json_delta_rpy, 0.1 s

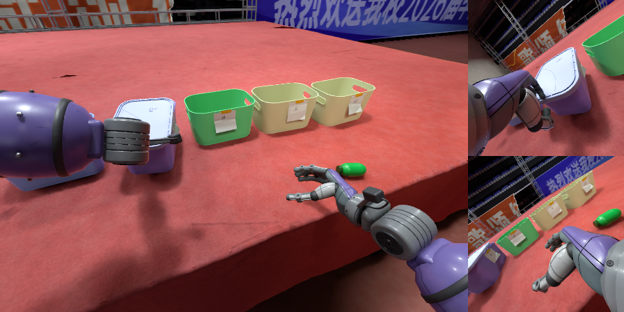R 571 -45 98, 16 91 -39, 98 -17 0, 80, tips 15 -1 124, 21 94 125, 4 94 125, -13 95 122. L 539 368 142, 26 27 -93, -64 -67 -37, 12, tips 17 -28 106, 17 -65 108, 6 -43 74, -10 -41 66. Camera 183 20 477, 76 19 -63, 24 -97 0

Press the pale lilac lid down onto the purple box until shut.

{}
